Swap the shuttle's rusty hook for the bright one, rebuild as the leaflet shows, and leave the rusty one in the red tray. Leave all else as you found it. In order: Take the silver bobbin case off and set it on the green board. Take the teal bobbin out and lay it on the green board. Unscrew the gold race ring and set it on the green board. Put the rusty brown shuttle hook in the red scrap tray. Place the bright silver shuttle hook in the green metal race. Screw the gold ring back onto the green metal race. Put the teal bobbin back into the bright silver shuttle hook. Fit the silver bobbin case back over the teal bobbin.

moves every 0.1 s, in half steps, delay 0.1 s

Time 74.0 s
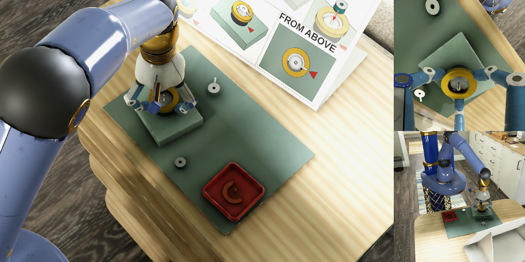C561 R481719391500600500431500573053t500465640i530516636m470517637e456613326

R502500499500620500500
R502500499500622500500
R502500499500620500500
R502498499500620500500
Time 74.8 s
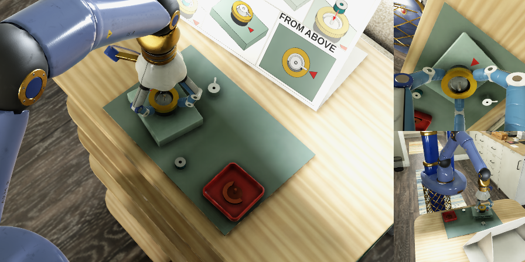C561 R481719391500600500579500562053t500465640i530515636m470517637e446612332

R500500500500620500500
R500500500500622500500
R499500498500620500500
R499500498499622498500i490498497m509496497
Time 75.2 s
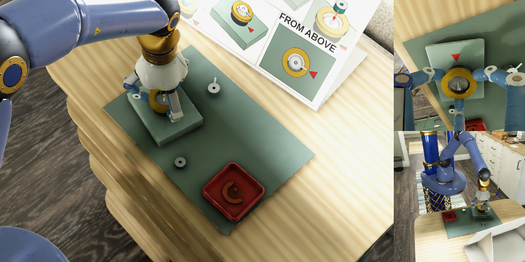C561 R481719391500600501595500468053t500465640i530515636m470517637e439613336

R500500500499622498500
R500500500500620500500
R500500500500622500500
R500500500500622500500
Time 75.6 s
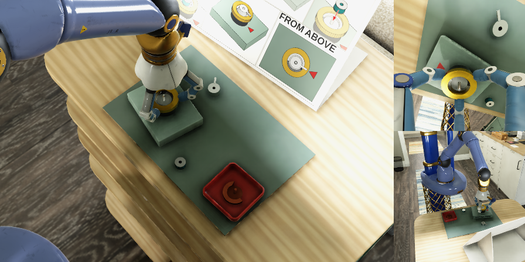C561 R481719391500600501535501406053t500465640i529516636m470517637e433614340

R500500500500622500500
R500500500500618500500
R500500500499598498500i491496497
R500500500500574500500m510495496
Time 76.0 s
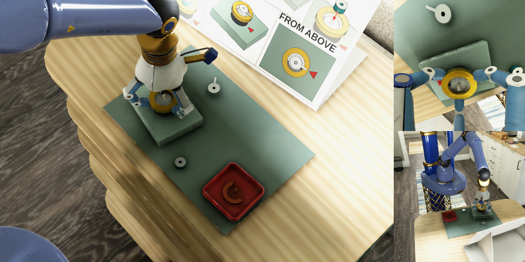C561 R481719391501600500455501411053t500466640i529516636m470517637e427617344

R500500500500542500500
hold
hold
hold
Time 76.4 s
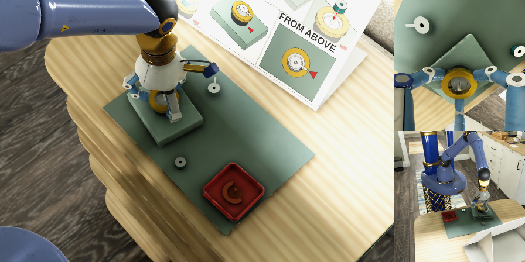C561 R481719391501600500439501421053t500466640i529516636m470517637e425618345

R500500500500504500500t500503499i495498499m505498499
R500500500500508500500t500501500i499500500m501500500
R500500500500500500500t500499501i501500501m499500501
R500500500500486500500t500498502i501501502m499501502
R500500500500464500500t500498503i502501504m498501504
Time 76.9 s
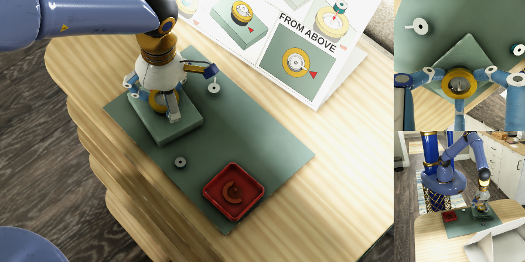C561 R481719391501600500438501421055t500465640i531517637m468518638e425618345

R500500500498440501500t500497503i502501504m498502504
R500500500498412501500t500497503i502501504m498501504
R500498500500392500500t500498501i502501503m499501502
R500498500502382499500t500498500i502502502
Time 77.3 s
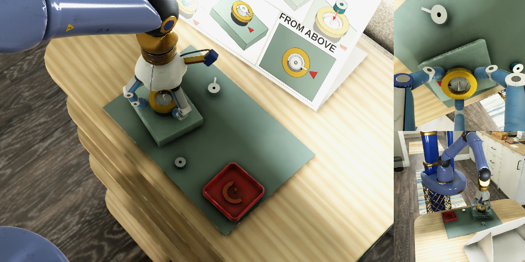C561 R481719391500600500474500403061t500462644i533518641m466520642e428617343

R502498499500380500500t500499499
R500500500500380500500t500499499m499500500
R500500500500378500500
R500498500500380500500
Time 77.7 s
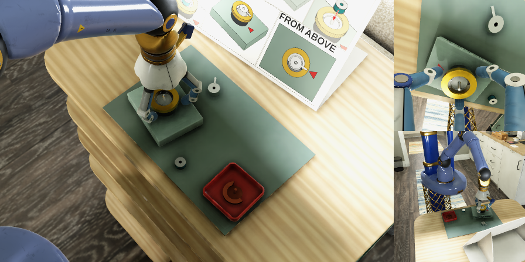C561 R481719391501600500566499425064t500460643i535520643m465520643e435613338

R502498499498380501500t500500499
R502500499498382501500
R500500500501382502500
R500500500501380502500
